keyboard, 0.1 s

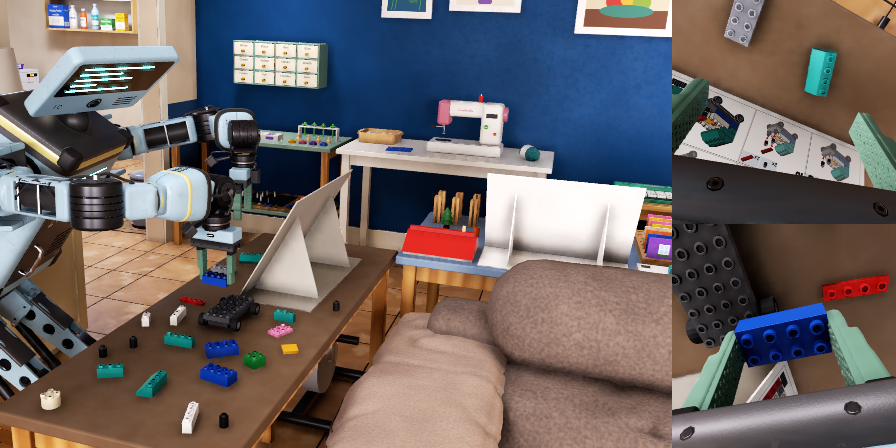R -257 573 1520, 1 100 1, -93 1 37, 62. L -234 488 1808, 0 100 0, 10 0 99, 110. Base. Camera 655, 1 28 96, 100 -4 0

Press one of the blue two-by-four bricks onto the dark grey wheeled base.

R> d4 s21 x9
